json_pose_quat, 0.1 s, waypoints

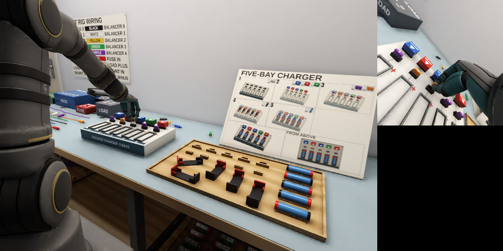R 503 232 898, 16 1 -99, 98 8 16, 0, tips 13 32 104, 16 45 106, 4 45 105. Base. Camera -40 -338 1130, 82 48 -32, 51 -86 3
{"arm": {"position": [0.503, 0.232, 0.898], "rotation": [0.056, 0.674, 0.734, 0.059], "gripper": 0.000, "thumb": [0.013, 0.032, 0.104], "index": [0.016, 0.045, 0.106], "middle": [0.004, 0.045, 0.105]}, "base": [0.000, 0.000, 0.000]}

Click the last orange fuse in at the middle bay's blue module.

{"arm": {"position": [0.502, 0.232, 0.892], "rotation": [0.053, 0.677, 0.731, 0.059], "thumb": [0.015, 0.047, 0.098], "index": [0.016, 0.033, 0.101], "middle": [0.004, 0.042, 0.103]}, "base": [0.001, 0.001, 0.001]}
